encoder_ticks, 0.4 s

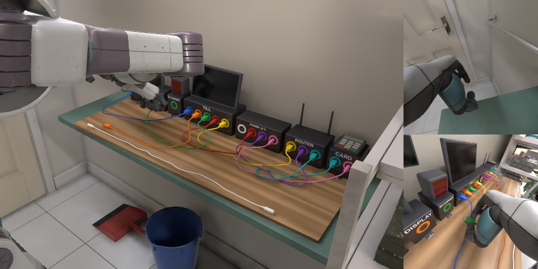R joints 85 2 -106 84 -132 104 -13, 658 134 77, 32 8 -94, 28 -96 1, 3, tips 27 42 133, 27 74 135, 8 56 79. L joints 102 64 -123 104 -132 84 -24, 623 533 110, 27 5 -96, 12 -99 -2, 15, tips 24 -33 133, 26 -84 135, 9 -54 93. Torso joints 557. Base. Camera -223 -839 730, 66 55 -51, 64 -77 0
3010,2071,846,3006,550,3233,1904,3,27,42,133,27,74,135,8,56,79,3210,2780,646,3235,542,3002,1769,15,24,-33,133,26,-84,135,9,-54,93,557,0,0,2048

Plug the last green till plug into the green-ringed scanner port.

2975,2023,884,2859,593,3279,1983,0,29,62,122,31,56,124,8,56,79,3211,2781,646,3236,542,3002,1769,15,24,-33,133,26,-84,135,9,-54,93,557,0,0,2048
